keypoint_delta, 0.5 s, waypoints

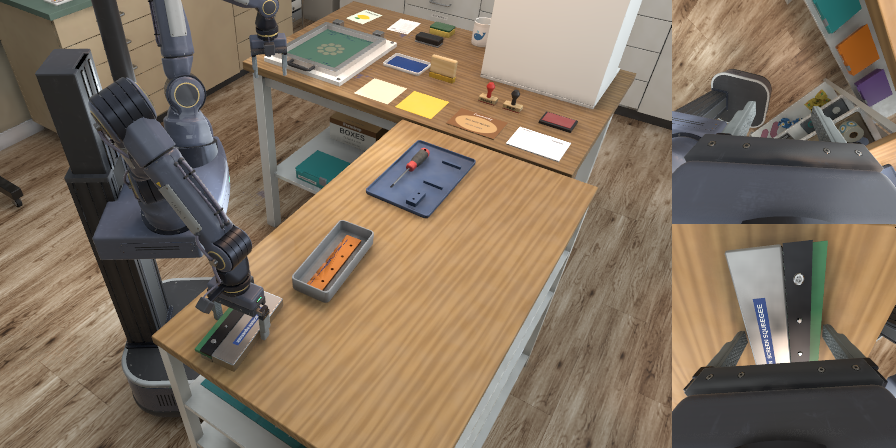R -199 975 777, 0 100 -1, -89 0 45, 110. L -207 845 1696, 0 100 1, 98 0 20, 80. Camera 996, 0 66 75, 100 -1 0

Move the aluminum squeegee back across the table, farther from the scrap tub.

R500498500480500509522500489 L500500500
